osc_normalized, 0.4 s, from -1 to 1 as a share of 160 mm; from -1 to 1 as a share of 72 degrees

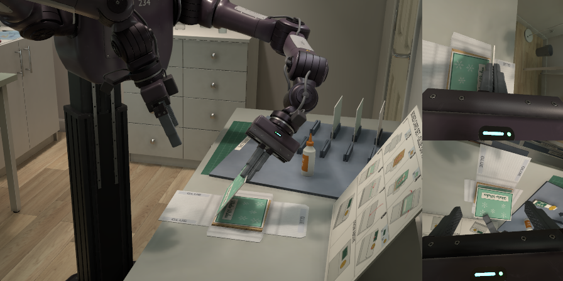R 456 -90 204, 20 34 -92, -86 51 0, 110. L 566 29 111, 2 -73 -68, -62 -54 57, 1. Base. Camera 1375 -699 600, -74 57 -36, 61 79 2

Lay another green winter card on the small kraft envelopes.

[0.000, 0.000, 0.000, 0.000, 0.000, 0.000, -1.00, 0.007, -0.009, -0.071, 0.000, 0.000, 0.000, 0.57, 0.000, 0.000, 0.000]
